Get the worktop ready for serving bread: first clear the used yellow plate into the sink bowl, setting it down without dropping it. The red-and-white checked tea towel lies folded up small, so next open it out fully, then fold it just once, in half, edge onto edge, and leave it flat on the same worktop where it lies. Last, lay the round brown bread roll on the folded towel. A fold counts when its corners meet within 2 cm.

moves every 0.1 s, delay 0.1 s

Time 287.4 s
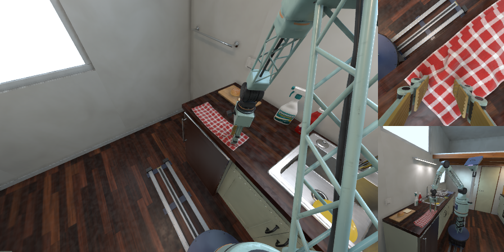C548 R575679390500600499520501598060e570486344 E519548

R500502499500500500507
R499502498500500500512
R499502497
R499502497499501500512
R499502497
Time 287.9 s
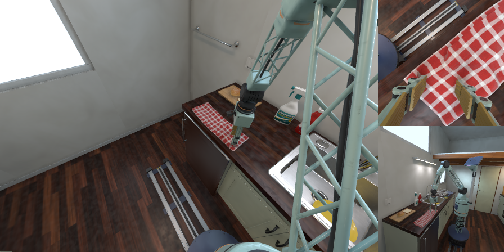C548 R575679389500600499520500598075e570486344 E519548

R499501497499500501508
R499501496
R500502496499500500507
R499502495
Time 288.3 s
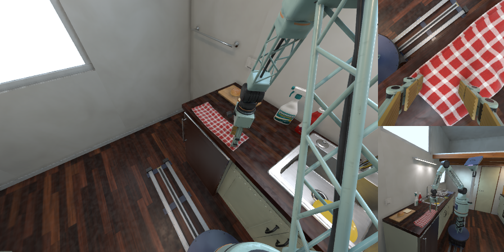C548 R575680388499600499520501598089e570486344 E519548

R499502496499500500508
R499502495
R499502496500500500507
R499502495
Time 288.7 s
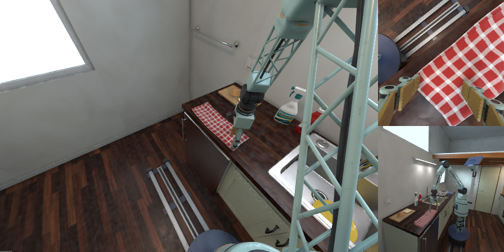C548 R574680385500600499520501598107e570486344 E519548

R499502496500500500506
R499502496
R499502496500500500500
hold
